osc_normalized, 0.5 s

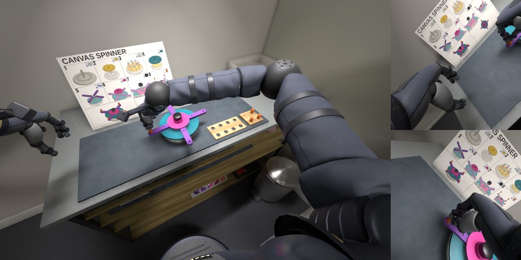R 563 19 944, 2 1 -100, 92 40 3, 0, tips 16 45 123, 24 52 126, 6 49 125, -10 41 61, -21 40 56. L 485 261 1036, 0 0 -100, -99 12 0, 49, tips 15 -15 125, 24 -79 125, 7 -79 126, -10 -41 66, -21 -39 59. Base. Camera 121 -25 1362, 64 -22 -73, -32 -95 0

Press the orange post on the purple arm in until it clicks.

[0.016, 0.005, 0.128, 0.000, 0.000, 0.000, 0.99, 0.003, 0.029, -0.014, -0.007, -0.016, -0.007, 0.002, -0.008, -0.005, 0.000, 0.000, 0.000, 0.000, 0.001, -0.009, 0.000, 0.000, 0.000, 0.000, 0.000, 0.000, -0.03, 0.000, 0.000, 0.000, 0.000, 0.000, 0.000, 0.000, 0.000, 0.000, 0.000, 0.000, 0.000, 0.000, 0.000, 0.000, 0.000, 0.000, 0.000]
